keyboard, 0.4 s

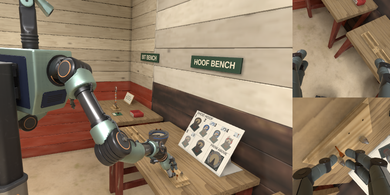R 177 616 945, 49 77 41, 7 -50 86, 14, tips 0 -16 145, 12 15 147, -12 15 146. L -455 395 1394, 33 75 58, 95 -25 -21, 126, tips 0 75 145, 12 -74 147, -12 -74 147. Base. Camera 675, 1 22 97, 100 -4 0

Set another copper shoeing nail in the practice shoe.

R> x14 thumb 0 7 0 index 0 -7 0 middle 0 -7 0 L> x1
